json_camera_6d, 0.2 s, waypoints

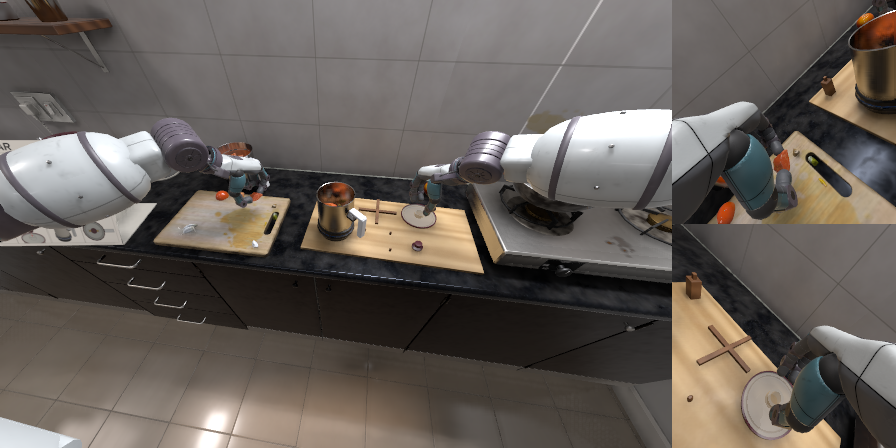R 273 -65 709, 0 69 73, -18 -71 68, 46, tips 21 25 153, 34 91 154, 9 91 155. L -250 -80 690, 0 68 73, -46 65 -60, 13, tips 24 -34 133, 26 -80 135, 9 -55 83. Base. Head 10 47. Camera 547, 0 -68 -73
{"right": {"position": [0.273, -0.065, 0.709], "rotation": [-0.983, 0.130, -0.126, -0.181, -0.715, 0.676], "gripper": 0.046, "thumb": [0.021, 0.025, 0.153], "index": [0.034, 0.091, 0.154], "middle": [0.009, 0.091, 0.155]}, "left": {"position": [-0.250, -0.080, 0.690], "rotation": [0.888, 0.336, -0.313, -0.459, 0.653, -0.602], "gripper": 0.013, "thumb": [0.024, -0.034, 0.133], "index": [0.026, -0.080, 0.135], "middle": [0.009, -0.055, 0.083]}, "base": [0.000, 0.000, 0.000], "head": [0.173, 0.818]}

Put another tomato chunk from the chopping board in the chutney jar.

{"right": {"position": [0.273, -0.065, 0.709], "rotation": [-0.983, 0.129, -0.127, -0.181, -0.715, 0.676], "gripper": 0.046, "thumb": [0.021, 0.025, 0.153], "index": [0.034, 0.091, 0.154], "middle": [0.009, 0.091, 0.155]}, "left": {"position": [-0.195, -0.096, 0.657], "rotation": [0.888, 0.336, -0.314, -0.460, 0.651, -0.604], "gripper": 0.010, "thumb": [0.024, -0.034, 0.132], "index": [0.026, -0.078, 0.134], "middle": [0.009, -0.054, 0.084]}, "base": [0.000, 0.000, 0.000], "head": [0.173, 0.817]}
